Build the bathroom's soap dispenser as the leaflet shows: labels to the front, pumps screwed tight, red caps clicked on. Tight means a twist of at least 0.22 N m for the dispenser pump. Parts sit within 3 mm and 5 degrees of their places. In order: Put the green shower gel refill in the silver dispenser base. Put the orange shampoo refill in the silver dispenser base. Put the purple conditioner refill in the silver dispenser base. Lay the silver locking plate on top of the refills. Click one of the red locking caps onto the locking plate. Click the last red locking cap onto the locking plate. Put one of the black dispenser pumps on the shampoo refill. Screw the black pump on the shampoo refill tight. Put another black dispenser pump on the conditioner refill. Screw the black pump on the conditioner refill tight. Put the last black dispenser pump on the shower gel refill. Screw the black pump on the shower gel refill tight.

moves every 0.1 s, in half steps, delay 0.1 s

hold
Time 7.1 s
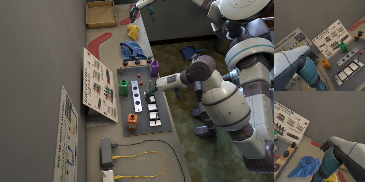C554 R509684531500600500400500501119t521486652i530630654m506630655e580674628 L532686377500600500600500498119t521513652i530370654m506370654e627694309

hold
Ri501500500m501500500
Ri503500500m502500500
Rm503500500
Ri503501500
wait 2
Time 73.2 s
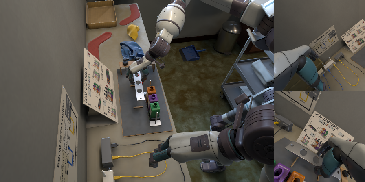C554 R502719429499600500401499487038t521527653i533585655m508586654e578631533 L531636291500600500600500498119t521513652i530370654m506370654e627647226

R580500425e472510473
R578514429e468516467
R567520439e468518467
R546516459e478514475
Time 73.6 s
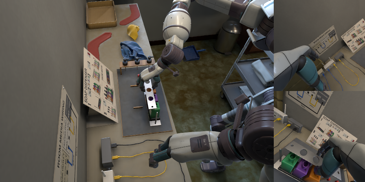C554 R518720415500600500401500487038t521527653i533585655m508586654e574632528 L531636290500600500600500498119t521513652i530370654m506370654e627647226

R527514477
R510508491
hold
R500500500
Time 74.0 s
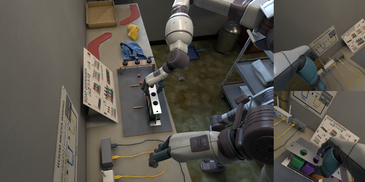C554 R523722411500600500401500487038t521527653i533585655m508586654e570635524 L531636291500600500600500498119t521513652i530370654m506370654e627647226

Rt502531492m500486495
hold
hold
R500500500498500499500
R499502502496500498500
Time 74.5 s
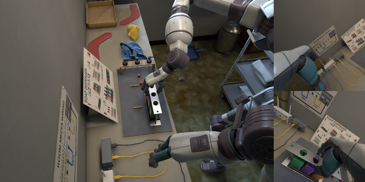C554 R523722411500600500401500487038t521527653i533585655m509586654e570635525 L531636291500600500600500498119t521513652i530370654m506370654e627647226

R499506502496500498500
R500508500496500498500
R500512500
R500512500
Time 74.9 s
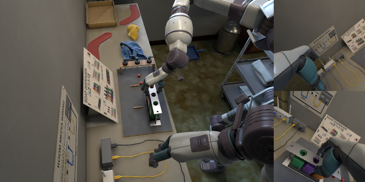C554 R523723411501600498401501487038t521527653i533585655m509586654e571636525 L531636291500600500600500498119t521513652i530370654m506370654e627647226

R500510500
R500506500
hold
hold
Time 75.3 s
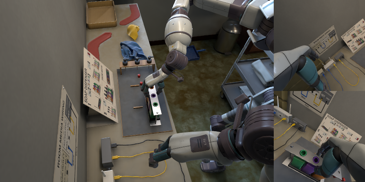C554 R523725411501600498401501487038t521527653i533585655m509586654e571637525 L531636291500600500600500498119t521513652i530370654m506370654e627647226

hold
R500496500
R500492500
R500488500
R500490500
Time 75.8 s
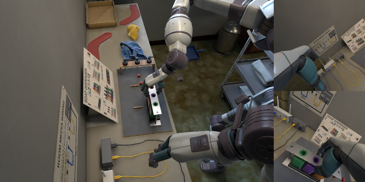C554 R523724411501600498401501487038t521527653i533585655m509586654e571637525 L531636291500600500600500498119t521513652i530370654m506370654e627647226

R500494500
hold
R500498500
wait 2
R500500500
R500502500500502500500
R502506501
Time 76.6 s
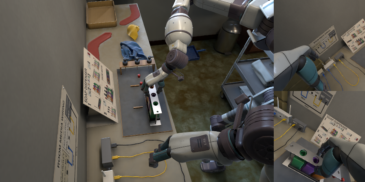C554 R523723411501600498401501487038t521527653i533585655m509586654e571636526 L531636291500600500600500498119t521513652i530370654m506370654e627647226

R502508501
R500508500e496500494
R500506500e497500497
R501504498e497500497
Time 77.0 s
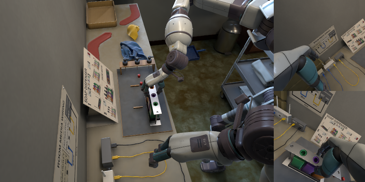C554 R523725411501600498401501488038t521527653i533585655m509586654e571637525 L531636291500600500600500498119t521513652i530370654m506370654e627647226

hold
hold
hold
R500502500
R500506500
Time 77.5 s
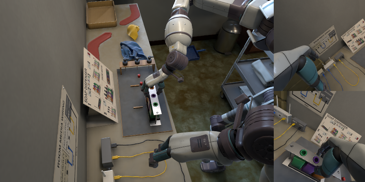C554 R523725411501600498401501488038t521527653i533585655m509586654e571637525 L531636291500600500600500498119t521513652i530370654m506370654e627647226

R500510500
R500512500
R500512500
R500510500
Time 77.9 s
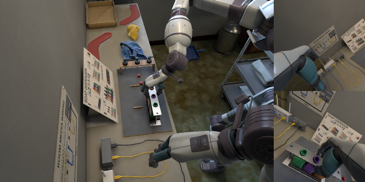C554 R523728411501600498401501488038t521527653i533585655m509586654e571639525 L531636291500600500600500498119t521513652i530370654m506370654e627647226

hold
hold
R502504501500500500500
hold
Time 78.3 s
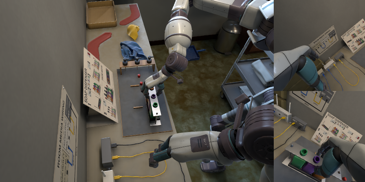C554 R523728411501600498401500488038t521527653i533585655m509585654e571639525 L531636291500600500600500498119t521513652i530370654m506370654e627647226

hold
Rt501516497i500492498m499493498
Rt501500500i500499500m500499500
Rt500499500i500501500m500501500
hold
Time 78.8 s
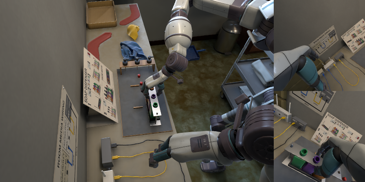C554 R523728411500600498401500488040t521525654i534586655m509586654e571639525 L531636291500600500600500498119t521513652i530370654m506370654e627647226

Rt500501500i500501500m500501500
Rt500500499i500501500m500501500
Rt500496500i500506500m500505500
Rt500493500i500511500m500510500
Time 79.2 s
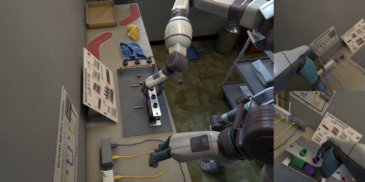C554 R523728411501600498401500488044t521524653i534588655m509588654e571639525 L531636291500600500600500498119t521513652i530370654m506370654e627647226

Ri500511499m500510500
Rt500498500i500505500m500505500
Ri500499500m500500501
Rt500502500i500498500m500498500
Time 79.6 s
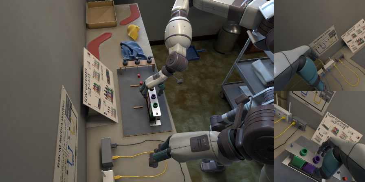C554 R523729411501600498401500488058t521519653i534597655m509597654e571639525 L531636291500600500600500498119t521513652i530370654m506370654e627647226

hold
hold
R500488500
R499474502500502500500
R494458515500512500500e504474506
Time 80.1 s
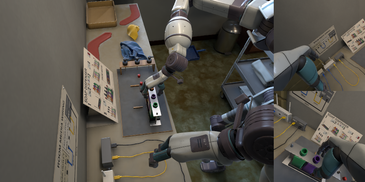C554 R523728411501600498401501488055t521520653i534596654m509595654e571639525 L531636291500600500600500498119t521513652i530370654m506370654e627647226

R489454530500524500500e507472509
R478462556503544499500e508478512
R473482580503560499500t500502500i500499500m500499500e509498508
R466494594503572499500t500505500i500495500m500495500e508504508
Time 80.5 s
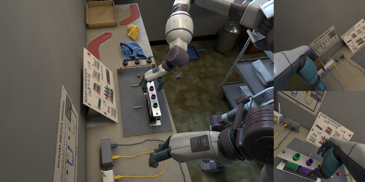C554 R521720417500600497400501504055t521520653i534596654m509595654e572635527 L531636290500600500600500498119t521513652i530370654m506370654e627647226

R463502602503578499500i500492500e505506504
R462502604505580498500t500505500i500496500m500495500e502508501
R462504604505580498500t500504500i500496500m500496500e499508497
R466510596504574500500t500504500i500497500m500496500e499514497
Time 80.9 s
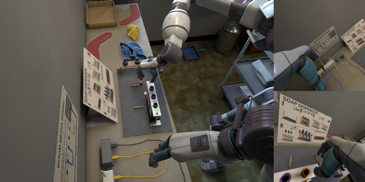C554 R513719439500600498419502559044t521525653i534590654m509590654e575636529 L531636291500600500600500498119t521513652i530370654m506370654e627647226

R470522585504566500500t500502499i500499500m500499500e497518497
R478540562504548500500t501511498i499495499m500495499e493524491
R485560539504530500500t500502500i500499500m500499500e490530487
R495578517503514499500t500506499i500497500m500497499e491538485
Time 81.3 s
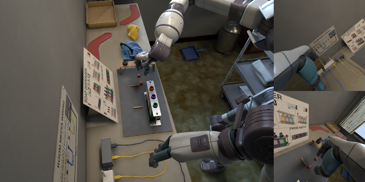C554 R508725454500600499449501586033t522532652i533586654m509586654e574641528 L531636291500600500600500498119t521513652i530370654m506370654e627647226

R498584506502506501500t499496501i501502501m500501501e491540485
R500584500i500501501e492540483
R502578501t500496501i500501500e495538487
R499554502e498524490
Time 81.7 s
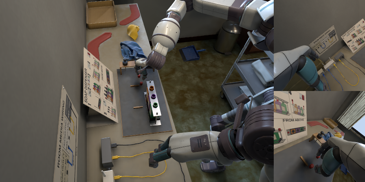C554 R507741456500600500453500588035t521531653i534587655m509586655e573648525 L531637291500600500600500498119t521513652i530370654m506370654e627647226

R503538499
R498514499
R500506500
hold
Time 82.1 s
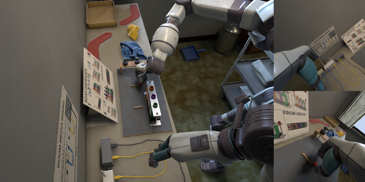C554 R507748456500600500453500588036t521530653i534586654m509586655e572651524 L531636291500600500600500498119t521513652i530370654m506370654e627647226

hold
R501508498
R499516497
R499530497
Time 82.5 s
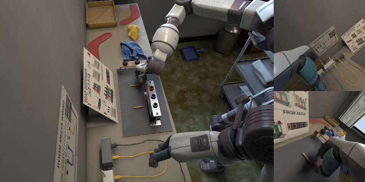C554 R507749456500600500453500588036t521530653i534586654m509586655e572651524 L531636291500600500600500498119t521513652i530370654m506370654e627647226

R496536498t500503500i500499500m500498500
R498536499t500504500i500496500m500496500
R500524500m500496500
R500510500i500501500m500499499
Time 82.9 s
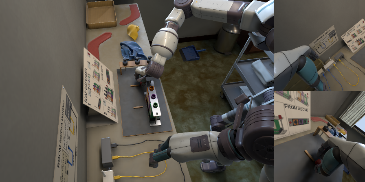C554 R507756455500600500453500588030t522533653i534583654m509583655e572655523 L531636291500600500600500498119t521513652i530370654m506370654e627647226

Rt500505499i500499500m500498499
Rt500500499i500501500m500499500
Rt500503499i500497500m500498500
Rt500499500i500499500m500500501
Rt500502501i500496500m500497500
Ri500496500m500496500
